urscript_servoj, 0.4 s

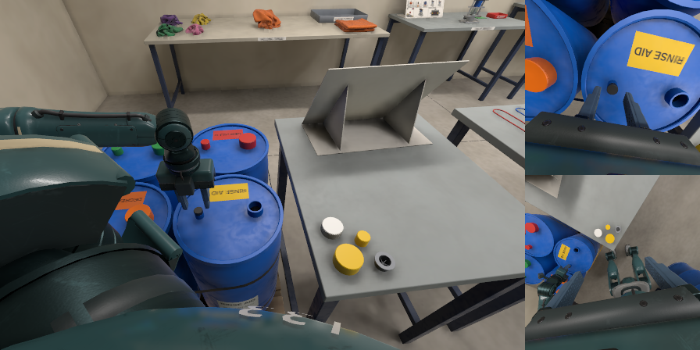R joints 151 -11 -131 50 -15 103 -135, 414 46 478, 0 0 -100, 0 -100 0, 110. L joints 95 102 -112 130 78 -77 74, 268 410 53, 0 0 -100, 70 -71 0, 41. Torso joints 418. Base. Head 40 44. Camera 92 53 499, 55 46 -69, 64 -77 0
servoj([2.6407, -0.1943, -2.2860, 0.8651, -0.2603, 1.7933, -2.3567]) # right
rq_move(0) # right
servoj([1.6533, 1.7779, -1.9562, 2.2664, 1.3579, -1.3522, 1.2922]) # left
rq_move(160) # left
set_torso([0.418])
set_base([0.000, 0.000, 0.0000])
set_head([0.6977, 0.7675])

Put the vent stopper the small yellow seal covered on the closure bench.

servoj([2.6404, -0.1948, -2.2861, 0.8642, -0.2604, 1.7938, -2.3569]) # right
servoj([1.6283, 1.7630, -1.9817, 2.2527, 1.3318, -1.3077, 1.3015]) # left
set_base([0.000, 0.000, -0.0001])
